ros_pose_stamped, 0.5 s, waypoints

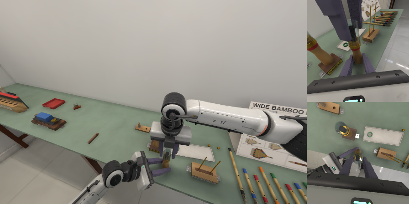R 378 10 141, 0 -1 -100, 3 -100 1, 39. L 379 9 24, 48 -68 -55, -82 -57 -1, 34. Base. Camera 155 20 575, 78 18 -60, 22 -97 0
right_pose: {position: {x: 0.3780, y: 0.0100, z: 0.1405}, orientation: {x: 1.000, y: 0.017, z: 0.001, w: 0.007}}
right_gripper: {position: 0.0390}
left_pose: {position: {x: 0.3794, y: 0.0093, z: 0.0243}, orientation: {x: 0.781, y: -0.408, z: 0.421, w: 0.217}}
left_gripper: {position: 0.0342}
base: {forward: 0.0000, left: 0.0000, turn_left: 0.000}

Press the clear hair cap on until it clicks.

right_pose: {position: {x: 0.3780, y: 0.0100, z: 0.1545}, orientation: {x: 1.000, y: 0.020, z: 0.000, w: 0.006}}
right_gripper: {position: 0.0388}
left_pose: {position: {x: 0.3789, y: 0.0101, z: 0.0224}, orientation: {x: 0.784, y: -0.406, z: 0.418, w: 0.214}}
left_gripper: {position: 0.0243}
base: {forward: -0.0003, left: 0.0000, turn_left: 0.000}
